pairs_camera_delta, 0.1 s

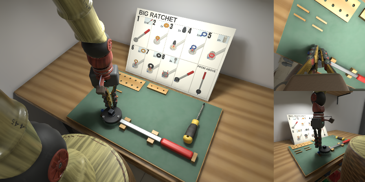R -99 48 752, 6 66 75, 100 -6 -3, 7. Camera 654, -6 -66 -75

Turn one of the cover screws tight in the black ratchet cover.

position x=+4 y=+1 z=+0 rotation rx=+1.7 ry=+20.1 rz=+22.8 grip=-7
